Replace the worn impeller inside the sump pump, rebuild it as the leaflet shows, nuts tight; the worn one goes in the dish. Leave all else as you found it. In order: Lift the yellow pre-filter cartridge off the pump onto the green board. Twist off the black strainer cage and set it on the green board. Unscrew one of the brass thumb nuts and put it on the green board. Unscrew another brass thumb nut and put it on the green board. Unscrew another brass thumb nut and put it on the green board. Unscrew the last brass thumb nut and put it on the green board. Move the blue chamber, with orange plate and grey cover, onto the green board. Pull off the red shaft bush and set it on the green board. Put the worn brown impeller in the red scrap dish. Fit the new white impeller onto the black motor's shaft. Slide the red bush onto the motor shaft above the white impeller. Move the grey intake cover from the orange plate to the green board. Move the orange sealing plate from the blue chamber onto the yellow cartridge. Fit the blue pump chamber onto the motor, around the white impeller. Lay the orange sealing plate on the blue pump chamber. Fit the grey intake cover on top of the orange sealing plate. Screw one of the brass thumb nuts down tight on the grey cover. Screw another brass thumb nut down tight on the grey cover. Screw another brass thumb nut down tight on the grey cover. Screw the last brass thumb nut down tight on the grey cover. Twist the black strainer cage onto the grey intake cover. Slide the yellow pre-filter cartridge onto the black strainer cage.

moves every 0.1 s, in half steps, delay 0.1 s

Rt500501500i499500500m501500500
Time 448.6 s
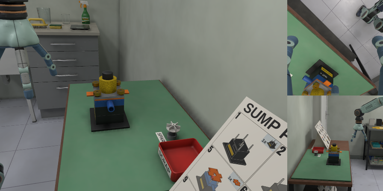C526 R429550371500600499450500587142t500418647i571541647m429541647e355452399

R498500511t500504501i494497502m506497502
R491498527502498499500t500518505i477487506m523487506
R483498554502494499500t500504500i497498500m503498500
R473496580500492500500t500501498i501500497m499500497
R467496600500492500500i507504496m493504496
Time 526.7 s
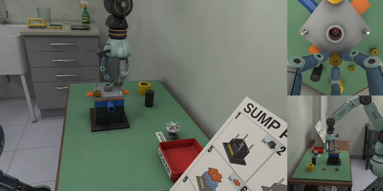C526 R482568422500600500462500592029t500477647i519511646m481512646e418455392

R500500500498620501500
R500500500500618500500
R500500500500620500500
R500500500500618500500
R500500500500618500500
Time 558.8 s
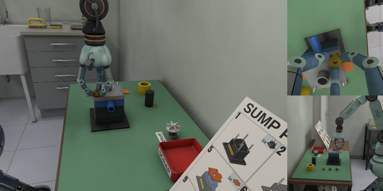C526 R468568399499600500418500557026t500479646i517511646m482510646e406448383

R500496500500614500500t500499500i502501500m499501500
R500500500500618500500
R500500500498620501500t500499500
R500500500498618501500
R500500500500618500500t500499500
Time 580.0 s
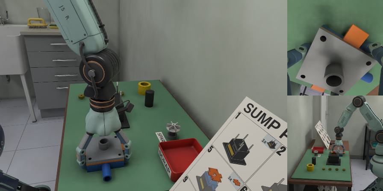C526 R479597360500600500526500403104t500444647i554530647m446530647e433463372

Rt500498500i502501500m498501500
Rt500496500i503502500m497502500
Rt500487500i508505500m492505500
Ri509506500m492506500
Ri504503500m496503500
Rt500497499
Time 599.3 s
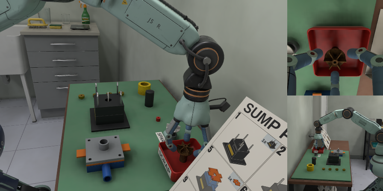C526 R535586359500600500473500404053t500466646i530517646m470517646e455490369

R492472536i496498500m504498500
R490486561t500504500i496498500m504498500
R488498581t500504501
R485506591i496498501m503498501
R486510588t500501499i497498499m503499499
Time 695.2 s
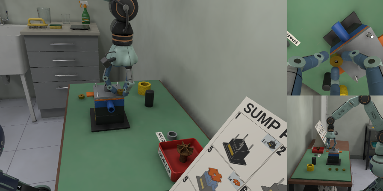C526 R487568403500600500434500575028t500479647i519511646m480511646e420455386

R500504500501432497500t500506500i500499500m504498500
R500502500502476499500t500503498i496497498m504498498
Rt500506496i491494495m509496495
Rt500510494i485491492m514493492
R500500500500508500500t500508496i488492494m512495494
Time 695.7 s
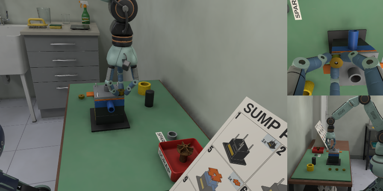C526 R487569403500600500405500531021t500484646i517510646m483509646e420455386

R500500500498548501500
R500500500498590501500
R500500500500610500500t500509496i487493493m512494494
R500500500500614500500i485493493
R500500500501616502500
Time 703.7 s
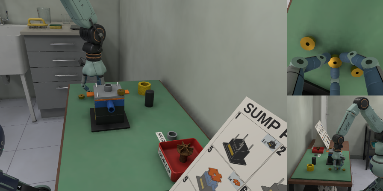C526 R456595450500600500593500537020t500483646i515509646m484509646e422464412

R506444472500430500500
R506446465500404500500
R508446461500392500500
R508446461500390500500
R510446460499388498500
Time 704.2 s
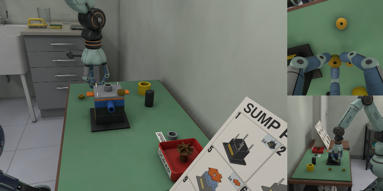C526 R458581442500600501539500592020t500483646i515509646m484509646e415456402

R509448459499388498500
R509450459500390500500
R509450459500390500500
R511452457499390498500
R511454455499390498500
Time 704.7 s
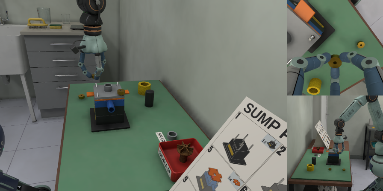C526 R460566430500600501440499580020t500483646i515509646m484509646e407449392

R511456450499390498500
R511462450499394498500
R509484459499418498500
R507504467498442501500
R504512481498470501500
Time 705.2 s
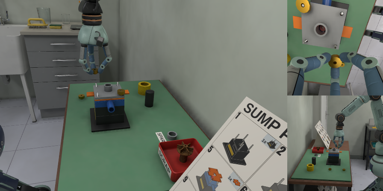C526 R463559417500600500400500500020t500483646i515509646m484509646e401446385

R501510494
hold
R500502500
hold
hold
R503512501
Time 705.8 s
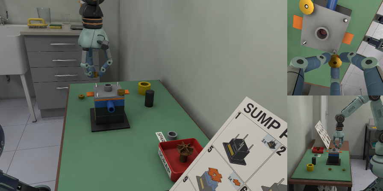C526 R464560416500600500400500496020t500483646i515509646m484509646e401446385

R503526501
R503528501
R501522502
R500516500
R500512500
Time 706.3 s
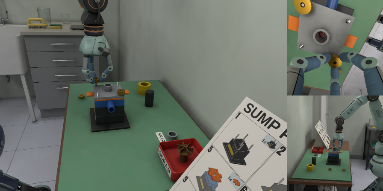C526 R464566417500600500400500496020t500483646i515509646m484509646e405448386

R500506500
hold
hold
R500508500
R500514500500508500500
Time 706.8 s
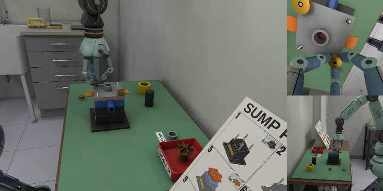C526 R464568417500600500400500496020t500483646i515509646m484509646e406448387

R500510500500548500500
R500504500500592500500
R500504500500614500500
R500502500500618500500
R502502499500618500500
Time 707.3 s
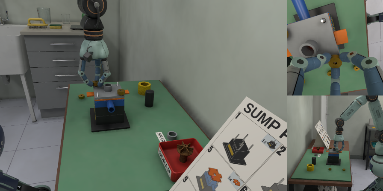C526 R464569417500600500419500559020t500483646i516509646m485510646e406448387

R502502499501620502500
R502502499501620502500
R502504499498618501500
R503502501498618501500
R503502501500620500500
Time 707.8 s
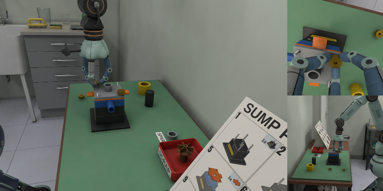C526 R464569417500600500528500596020t500483646i516509646m485510646e406448387

R502502499500618500500
R502502499500618500500i486494493m510491494
R502504499500620500500
R502502499500620500500
R502502499501618502500
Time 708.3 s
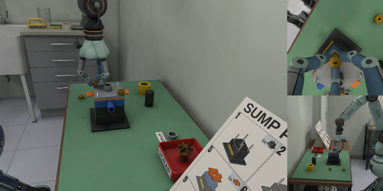C526 R464569417500600500598500518020t500483646i516508646m485509646e406448387

R502502499500618500500
R501502497500618500500
R501502497500618500500
R502502499500620500500
R500502500500618500500
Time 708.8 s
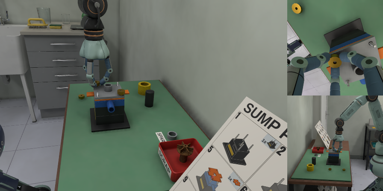C526 R464569417500600500561500421020t500482646i516508646m485509646e406448387

R500502500500620500500i487495494
R502502499500620500500
R502502499500618500500
R500502500501610502500t500508497i490496496m509494496
R500502500501566502500t500503499i497498499m503498499
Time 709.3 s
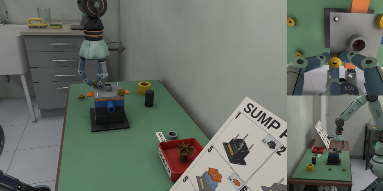C526 R464569417500600500458500409020t500482646i515509646m484509646e406448387

R500502500500514500500t500499500i501500500m499501500
R500500500500478500500t500497500i503501500m498502500
R500500500500454500500t500497500m498501500
R500498500499424498500
R500494500499396498500
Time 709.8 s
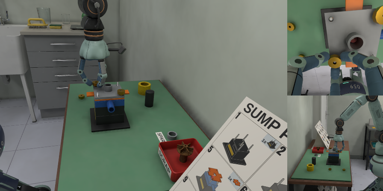C526 R464569417500600500483500401026t500479647i518510646m482510646e406448387

R500496500500384500500
R502500499500382500500t500499500
R502500499500380500500i501501500m499501500
R500500500500380500500t500499500
R500500500500382500500
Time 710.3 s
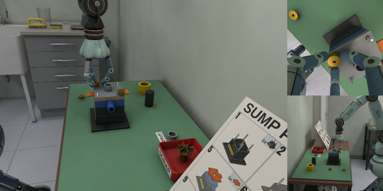C526 R464568417500600500574500432028t500478647i519510646m481511646e406448387

R500500500500382500500i501501501
R500500500500382500500
R500500500502382499500
R500500500502380499500
R500500500499380498500
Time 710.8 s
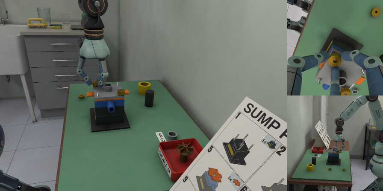C526 R464568417500600500593500536029t500477647i520511647m481511646e406448387

R500500500499380498500m499501501
R500500500500382500500
R500500500500382500500
R500500500500382500500
R500500500500382500500
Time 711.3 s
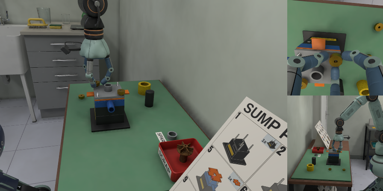C526 R464568417500600500508500600030t500477647i520511647m480512647e406448387

R500500500499382498500
R500500500499380498500
R500502500500380500500t500505500i495497500m505497500
R500504500500380500500
R500506500502390499500t500505500i495497500m505497500
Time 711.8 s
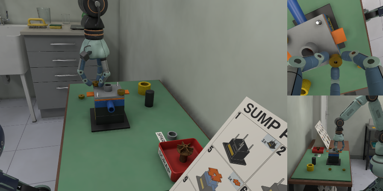C526 R464568417500600500414500551026t500480647i518510647m482511647e406448387

R500504500502432499500t500505500i499500499m501499499
R500502500500476500500t500503499i495497498m506498498
Rt500506497i491494495m511496495
Rt500507496i490493495m513495494
R499500498500508500500
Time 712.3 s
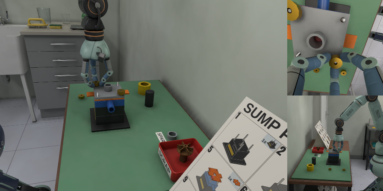C526 R464569417500600500401500511020t500483647i516510647m483508647e407449387

R499500498500546500500m512496495
R499500498500590500500i490493495
R500498500500610500500t500509496i488494494m513494494
R500498500500614500500t500510495i486493493m514493493
R500500500500614500500m514492493
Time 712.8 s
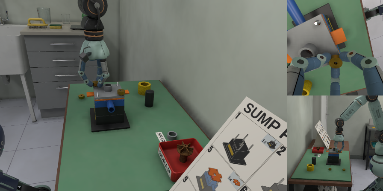C526 R464569417500600500429500570020t500483646i516508647m485509647e406448387

R500500500501614502500i485494493
R500498500501616502500
R500498500498614501500
R500500500498612501500
R501500502500614500500
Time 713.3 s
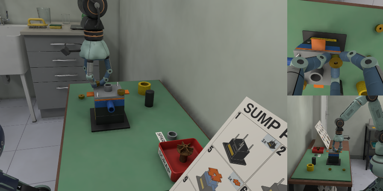C526 R464569417500600500528500596020t500483646i517508647m485509646e406448387

R501498502500614500500
R500498500501612502500
R500500500501616502500
R503500501500614500500
R503500501500614500500
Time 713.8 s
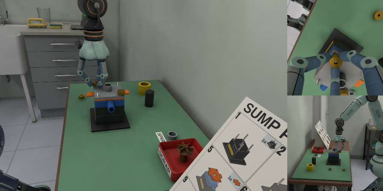C526 R464569417500600500599500511020t500482646i517508647m485508646e407448387

R503500501500616500500t500511495i484495492m512493493
R502500499500614500500
R502500499500614500500
R502498499500614500500
R502498499500614500500
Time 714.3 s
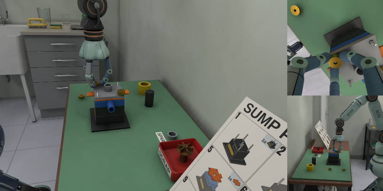C526 R464569417500600500566500425019t500482646i516508646m484507646e407448387

R502500499500614500500
R502500499500614500500
R501498497500614500500
R501500497501606502500t500509496i489497495m510495495
R501500497501562502500t500503499i496498499m504498499
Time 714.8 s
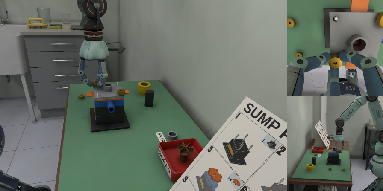C526 R464569417500600500466500406020t500482646i516508646m484508646e406448387

R501498497500512500500t500499500i501499500m499501500
R501496497500476500500t500497500i503501500m498502500
R500498500500454500500t500497499i504501499m498502499
R500496500500424500500
R500496500499396498500t500499500i502501500m499501500
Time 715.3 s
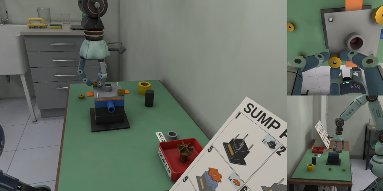C526 R464569417500600500473500404026t500479646i518509646m481510646e406448387

R500496500499382498500
R499500498500380500500
R500500500500380500500i500501500m500501500
R500500500500382500500t500499500i500502500
R500500500500382500500
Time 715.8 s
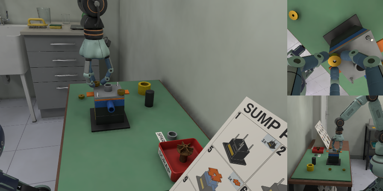C526 R464568417500600500573500432028t500478646i520510646m480511647e406448387

R500500500500382500500
R500500500500380500500
R500500500500382500500
R500500500500380500500
R500500500500380500500
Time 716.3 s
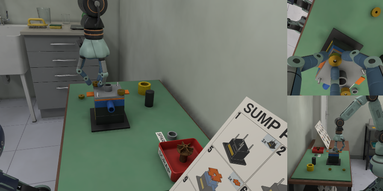C526 R464568417500600500593500536029t500477646i520511646m481511647e406448387

R500500500500382500500
R500500500500382500500
R500500500502382499500
R500500500502380499500
R500500500499380498500
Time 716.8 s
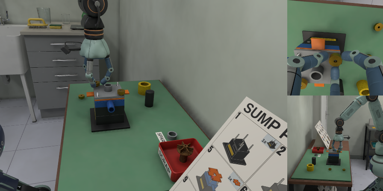C526 R464568417500600501497499600029t500477646i520511646m481511647e406448387

R500502500499380498500
R500502500500382500500
R500502500500382500500t500504500i497498500m504498500
R500504500501382497500
R500506500501388497500t500504500i496498500m504498500
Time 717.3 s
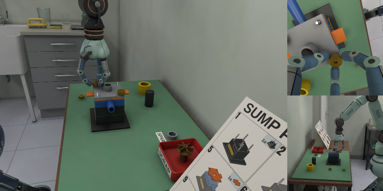C526 R464568417500600500414500551026t500479646i519510646m482510647e406448387

R500504500500430500500t500504500i496498500m501500500
R500500500500474500500t500504500i501500500
Rt500501499i498498499m504498498
R500500500t500505497i493495496m510495495
R500500500500508500500t500509495i487492493m514492492
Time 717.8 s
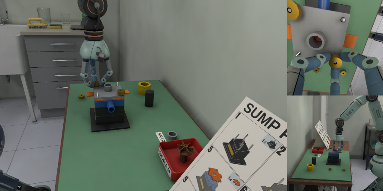C526 R464569417500600500401500511022t500482646i517510646m483509647e406448387

R500500500500548500500t500507497i490494495m511494495
R502500499500592500500i491495496m510494496
R502498499500610500500m509493495
R500500500501612502500t500508497i489494495m511491495
R500500500501614502500t500508496i487493493m512490493
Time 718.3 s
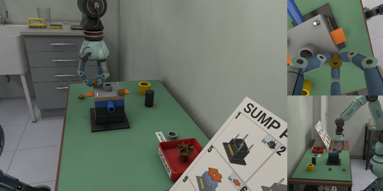C526 R464569417500600500437500577020t500483646i516509646m485510646e406448387

R502500499498614501500t500509496i486493493m512490493
R502500499498614501500
R502500499501614502500
R502500499501614502500
R500500500500614500500
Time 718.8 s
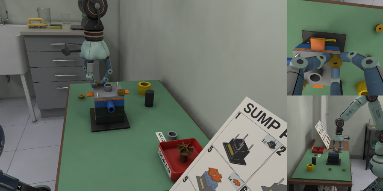C526 R464569417500600500528500596020t500483646i516509646m485509646e407449387

R500500500500612500500
R502498499500614500500
R502500499500614500500
R499500498501614502500t500510495i485496493m508488494
R500500500501614502500
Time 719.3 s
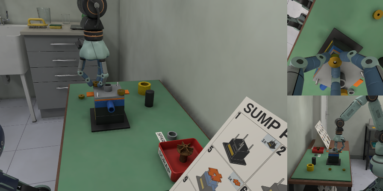C526 R464569417501600500599499511020t500482646i516509646m485509646e406448387

R500500500501614502500
R499500498501614502500i487494494m511491494
R499500498501616502500
R500500500500614500500
R500500500500614500500
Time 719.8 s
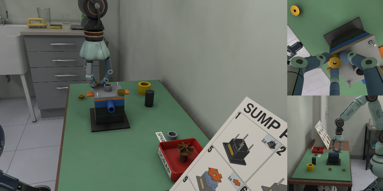C526 R464569417500600500557500418020t500482646i515509646m484508646e407449387

R500500500500616500500
R500500500500614500500
R500500500501614502500
R502502499501606502500t500508497i490498495m509491495
R502500499501564502500t500503499i497497499m503498499
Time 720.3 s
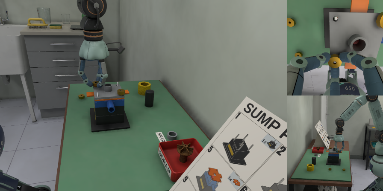C526 R464569417500600500457500410020t500482646i515509646m484508647e407449387

R500498500500512500500t500499500i503498500m500502500
R500498500500478500500t500497500i504499500m498503500
R501498502500454500500i504500500m498502500
R500496500500422500500
R500496500500396500500i502501500m498501500
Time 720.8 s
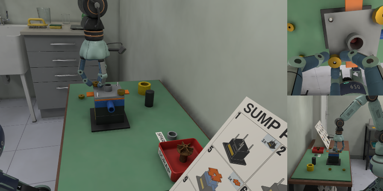C526 R464569417500600500474500404026t500479646i518509646m482511647e406448387

R500498500500384500500
R500500500500380500500
R500500500500380500500t500499500i500501500
R500500500500382500500i500502500
R500500500500382500500
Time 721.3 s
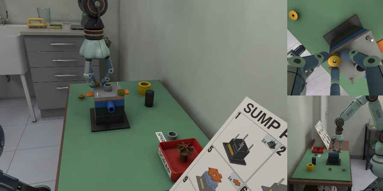C526 R464568417500600500581500441029t500478646i520510646m480512647e406448387

R500500500502382499500
R500500500502382499500
R500500500500382500500t500499500
R500500500499382498500
R500500500499382498500
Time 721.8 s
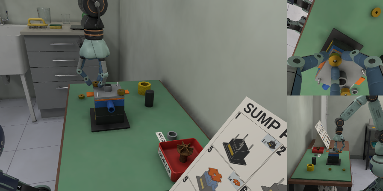C526 R464568417500600500593500536029t500477646i520511646m480510647e406448387

R500500500500380500500
R500502500500382500500
R500500500500380500500
R500500500500380500500
R500500500500380500500
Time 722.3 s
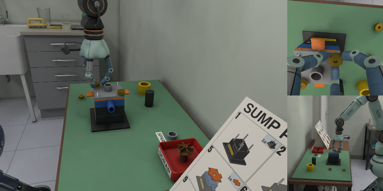C526 R464568417500600500497500600030t500477646i520511646m480511647e406448387

R500500500499382498500
R500502500501382497500
R500502500500382500500t500504500i496498500m505497499
R500504500500382500500
R500506500500390500500t500504500
